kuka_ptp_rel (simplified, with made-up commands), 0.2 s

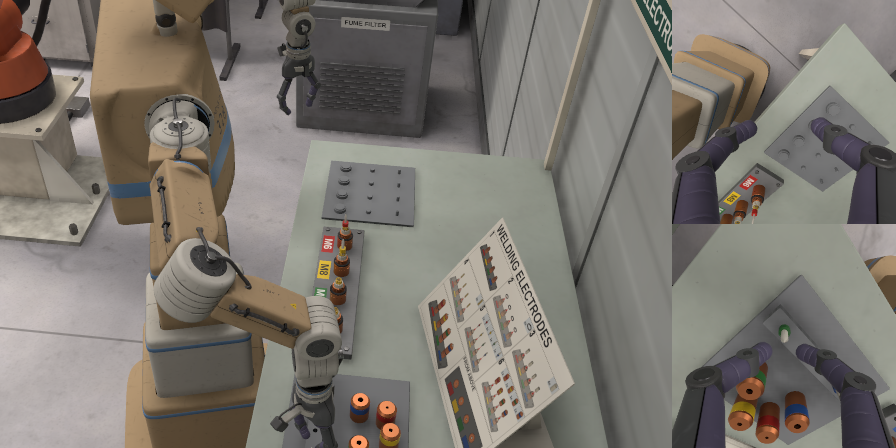R joints 90 93 -120 93 -59 -2 -30, 202 -598 94, 0 0 -100, -50 87 0, 21, tips 0 -19 146, 0 19 147. L joints 112 46 -119 127 -71 4 15, 309 297 221, 0 0 -100, 89 45 0, 49, tips 0 33 146, 0 -33 147. Torso joints 655. Base. Camera 69 -1307 1245, 16 73 -66, 98 -18 4

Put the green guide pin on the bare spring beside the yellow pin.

R: PTP_REL {A1 -0.94, A2 -0.62, A3 -0.86, A4 -0.49, A5 1.80, A6 0.21, A7 0.15}
L: GRIP(49.6)
